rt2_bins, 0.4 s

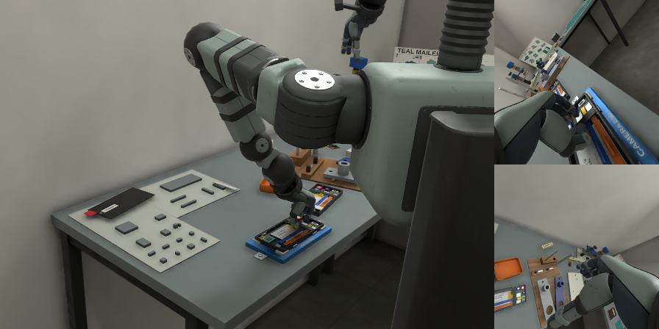R 562 12 403, 0 0 -100, 100 0 0, 81, tips 13 -10 103, 18 89 104, 3 90 105, -11 90 102. L 383 133 26, 2 -3 -100, -74 67 -4, 7, tips 14 -25 90, 15 -53 92, 5 -36 62, -8 -33 55. Base. Camera -673 388 618, 92 -10 -38, -9 -99 5

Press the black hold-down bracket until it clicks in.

0 128 128 128 128 128 128 0 128 128 128 128 128 128 128 128 128 128 128 128 127 131 128 132 134 128 255 129 125 128 129 132 128 128 128 128 128 128 128 128 128 128
